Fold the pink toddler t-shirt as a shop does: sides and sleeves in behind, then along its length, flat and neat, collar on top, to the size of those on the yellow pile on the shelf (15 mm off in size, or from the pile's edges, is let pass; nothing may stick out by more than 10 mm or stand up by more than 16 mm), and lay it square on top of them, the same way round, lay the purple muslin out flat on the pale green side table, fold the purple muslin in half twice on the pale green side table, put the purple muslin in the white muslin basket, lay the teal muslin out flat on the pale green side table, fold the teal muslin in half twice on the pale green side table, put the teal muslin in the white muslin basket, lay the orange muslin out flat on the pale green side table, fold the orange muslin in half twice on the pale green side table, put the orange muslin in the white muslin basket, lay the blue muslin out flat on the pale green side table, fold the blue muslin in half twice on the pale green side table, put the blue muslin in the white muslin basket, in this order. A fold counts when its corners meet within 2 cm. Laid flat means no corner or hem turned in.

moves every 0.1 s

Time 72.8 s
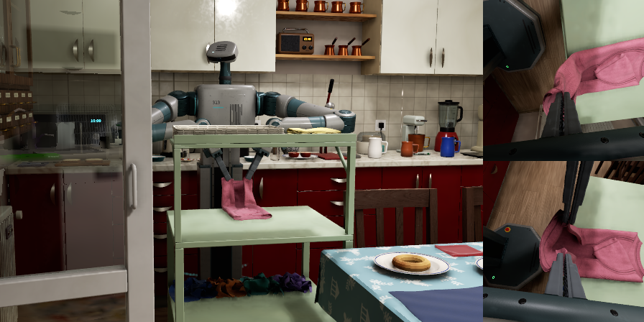C507 R487593855544589509520500402004e373542839 L508593859456589491520500402003e620529886

R506488473e505485493 L506489473
R506492472e505488494 L505492472
R506495471 L505495471
R506496470 L506496470
R506496470 L506496470
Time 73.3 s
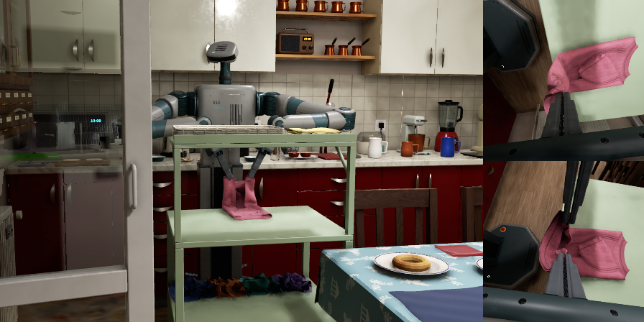C507 R489590843544589510520500402004e375537837 L510590848455589491520500402003e619526884

R506497472 L506497472e496493494
R504498481 L504497480e498495496
hold
hold
R500499500
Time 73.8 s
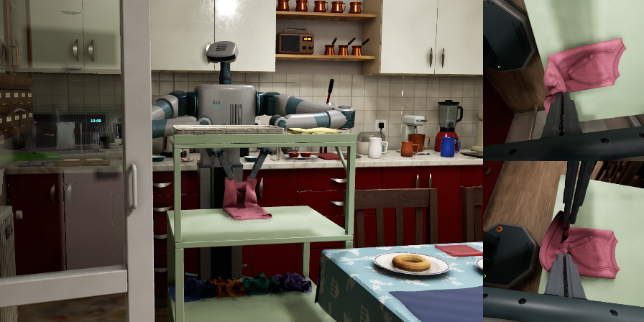C507 R490590837544589509520500402004e376536836 L511590841455589491520500402003e618524883

hold
hold
hold
hold
R502502492 L502502492
R505504482 L505505483
